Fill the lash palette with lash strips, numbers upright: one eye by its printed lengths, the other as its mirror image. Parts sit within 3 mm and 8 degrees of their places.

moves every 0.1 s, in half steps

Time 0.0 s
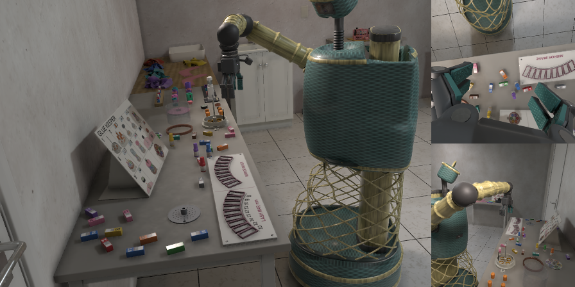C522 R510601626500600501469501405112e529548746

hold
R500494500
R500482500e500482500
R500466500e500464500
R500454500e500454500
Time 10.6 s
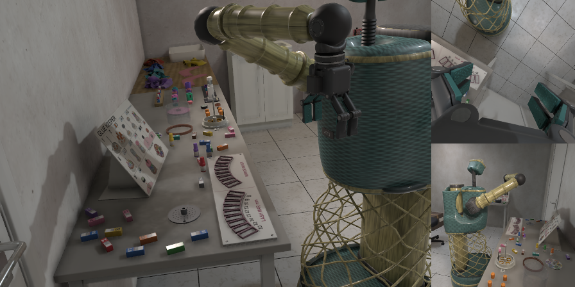C522 R559581461500600501537501407112e497528565

R501500498 B500500455
B500500462
R502500499 B500500469
B500500477
B500500485
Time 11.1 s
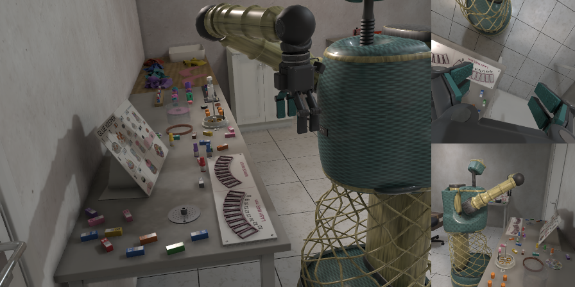C522 R545581472500600501524501403112e497528584

R503500497 B500500493
hold
hold
hold
hold
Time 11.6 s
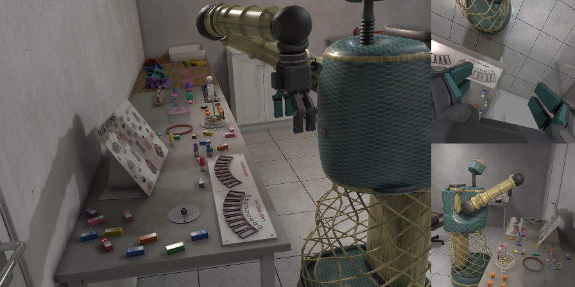C522 R544581473500600501522501403112e498528585

E497500
E481503
E453507
E420511
E390515
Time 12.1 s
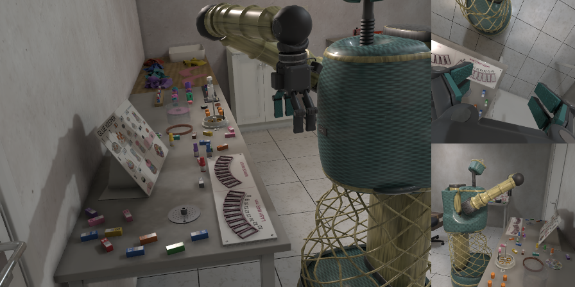C522 R544581473500600501522501403112e498528585

E367518
E353520
E350521
E359520
E379517
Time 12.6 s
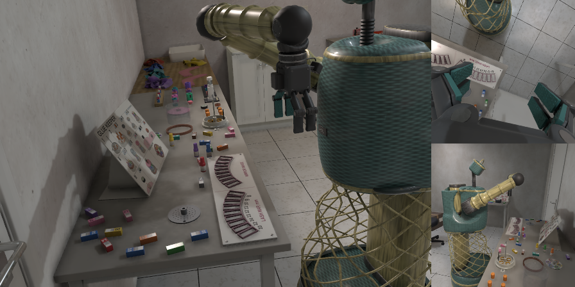C522 R544581473500600501522501403112e498528585

E408513
E443508
hold
hold
hold
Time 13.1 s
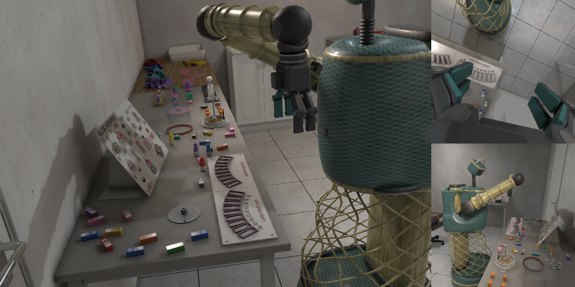C522 R544581473500600501522501403112e498528585

hold
hold
hold
R496504500500504500460
R488512501500508500460
R468528501500522500460
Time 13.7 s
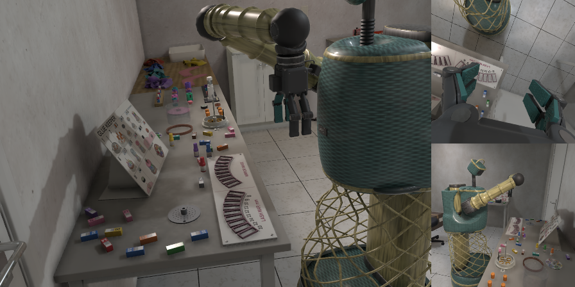C522 R542583473500600501517501402083e497528585

R446544504500536500464
R424562504500548500500
R412574505500558500500
R406578506498562500500
R406580506498564500500
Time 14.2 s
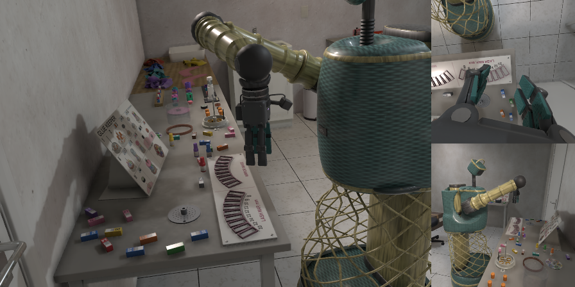C522 R519602474500600500466500406060e492533591

R406578508500564500500
R406580506500564500500
R406580506500564502500
R404580506500562502500
R404578506498562500500
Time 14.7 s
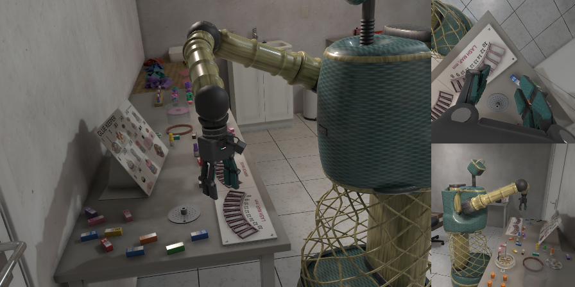C522 R492624476500600501418501442060e488541594

R410576506498560500500
R426566506500550502500
R446554504500538502500
R470540501498522502500
R488528499
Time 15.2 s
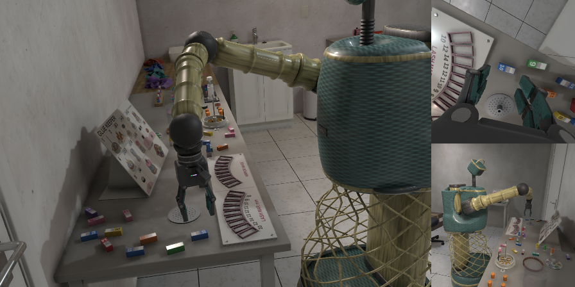C522 R477640477500600500403500475060e484549594

R496514498500502500500
R500506498
R500502500
hold
hold
hold
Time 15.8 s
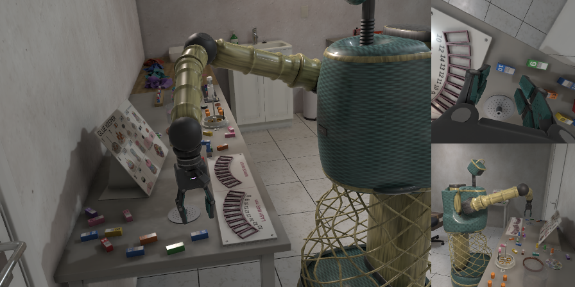C522 R477641477500600500403500475060e484550593

R500506500
R500516500500502502500
R498532500
R498546498500502500500
R498546498
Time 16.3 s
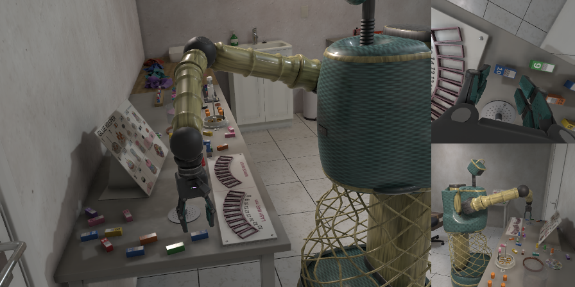C522 R476649477500600500403500477060e483553592

R500536500
R502520500
R502510500
hold
hold
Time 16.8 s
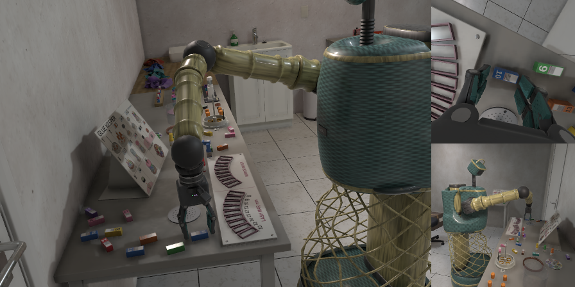C522 R476653477500600500403500477060e482556591

R500500500500502500482
hold
hold
hold
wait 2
R502492500500498500500
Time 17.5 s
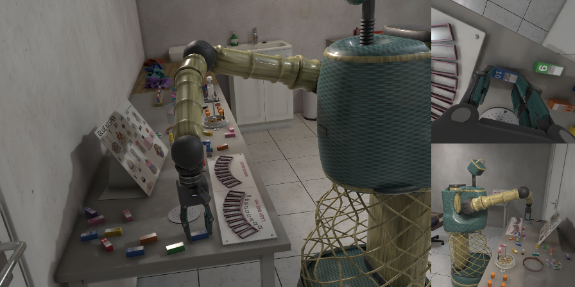C522 R476653477500600500403500478047e483556591

R506482499
R520462500502494504500
R540448498505488508500
R566450493509480509500
R588464491511474511500e534444462
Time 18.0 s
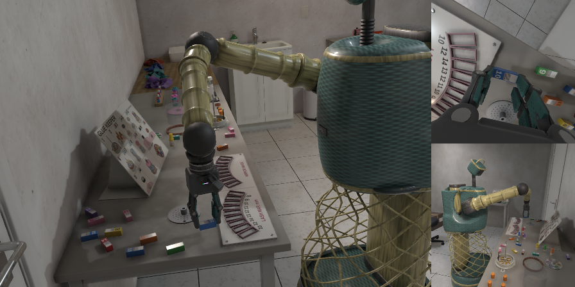C522 R485644476495600503405496468047e486548589

R598482492513470513500
R598494492515470512500
R580504494513476511500
R558512496511482507500
R532514497506490503500
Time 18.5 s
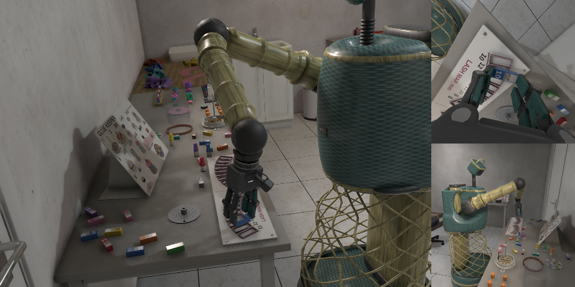C522 R507642474482598512416492446047e495538577

R514514499502496500500
R502510500
R500506500
hold
hold
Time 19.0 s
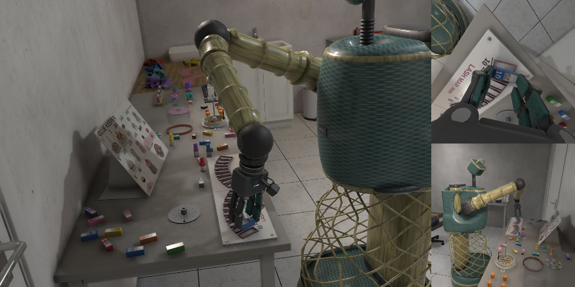C522 R509645474482598513417492444047e495539575

hold
R500502500
R500506500
R502508500
R502510500
R502510498500500502500
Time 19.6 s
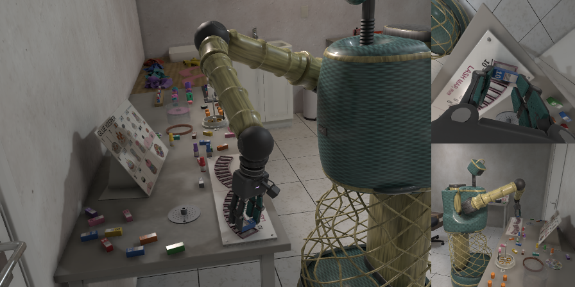C522 R509647474482598513417492444047e495540574

R502510498
R502510498
R500508500
R500504500
R502502500
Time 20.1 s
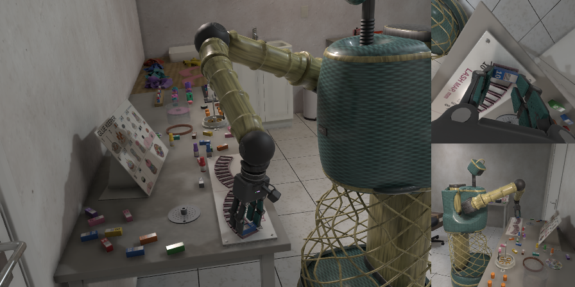C522 R509649474481597513417492444047e495541573

R506502499
R506500499
R506500497
R504502498498500496500
R502504500493500493500
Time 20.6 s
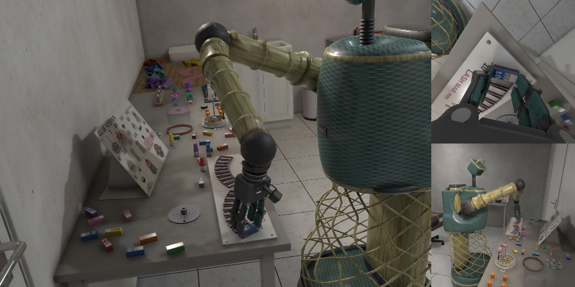C522 R510649474481597513417492444047e495541573

R500508500491500487500
R498508502488500483500
R496510502488500481500
R496508502488500483500
R498506502491500487500
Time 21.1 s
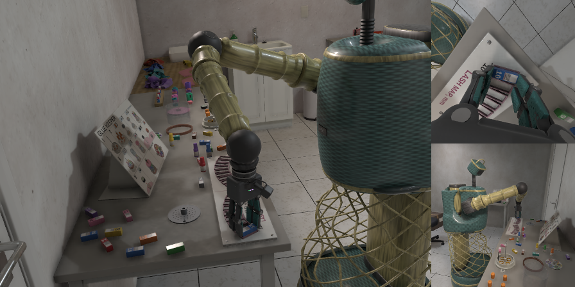C522 R509651474496600503417498445047e488548583

R498504500493500493500
hold
R500502500
hold
R500502500500500500510
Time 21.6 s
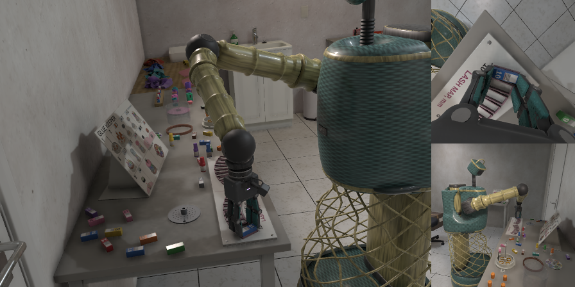C522 R509652475500600500417499445047e486551586

R500502500500500500509
hold
hold
R500498500
hold
R500498500
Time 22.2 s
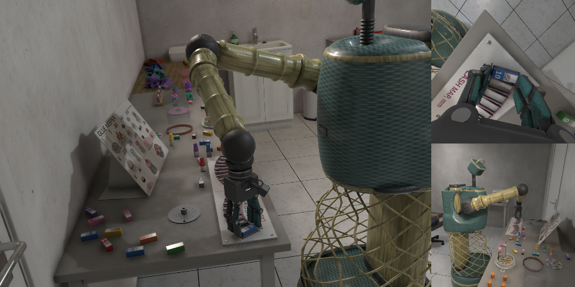C522 R509652474500600500417500445056e486551586

R498490500
R494480503500500500475
R475466509
R451456515500500502500
R422468524498498502500
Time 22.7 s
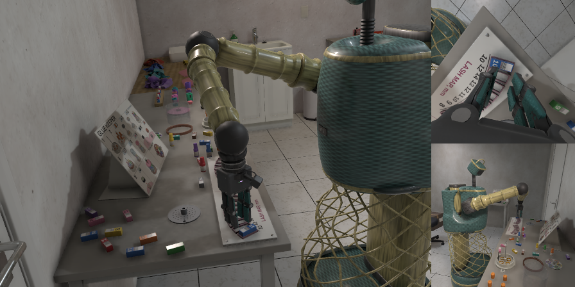C522 R503645476499600500417499445031e486548590

R401484533498498502500
R385496538498500502500
R381500539498500504500
R383502539498498504500
R381500539496498504500
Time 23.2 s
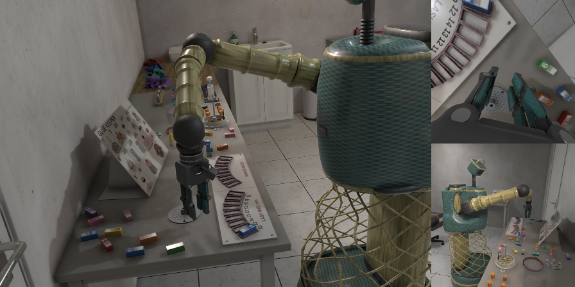C522 R472643486497600498418496443031e481552604

R381500539496498504500
R381500539499498506500
R383500537499500506500
R383500537498500504500
R379502539498500504500
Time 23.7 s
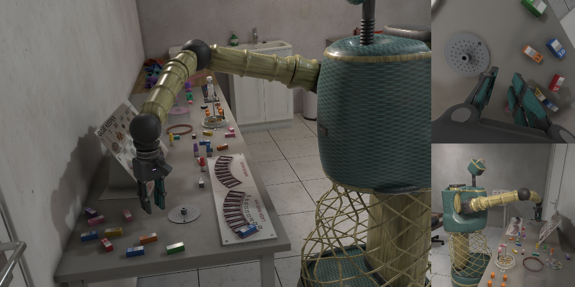C522 R440643497494600495418492443031e478559613

R381502539496498504500
R383500537497498506500
R381500539
R383500537499500506500
R389500534
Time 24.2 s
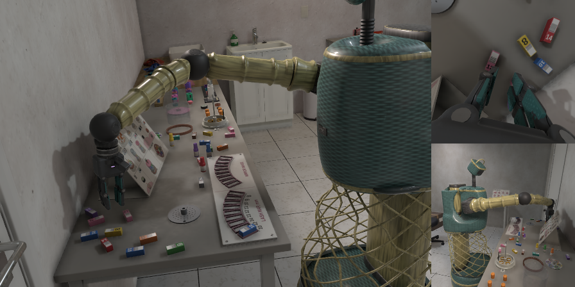C522 R407643507491599493419489442031e476567613

R408502528498498504500
R428508522498498504500
R459514510
R482516502
R496512498
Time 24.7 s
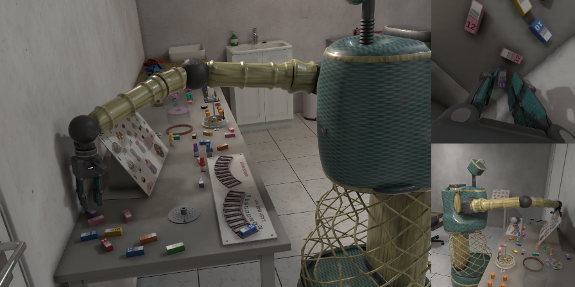C522 R390646513490599492420487441031e475574609

R500504498
hold
R502500498
hold
hold
hold
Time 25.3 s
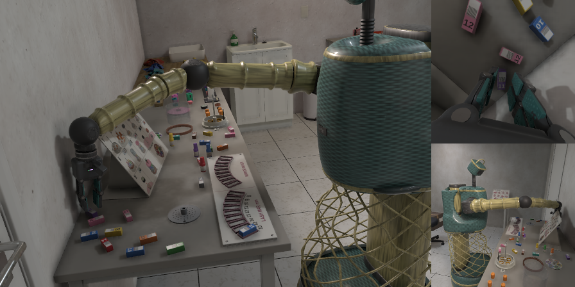C522 R390647513489599492420486441031e475575608

R502504498500494500500
R502510498500486500500
R504522496500474500500
R506530495500468502500
R506526495500476502500
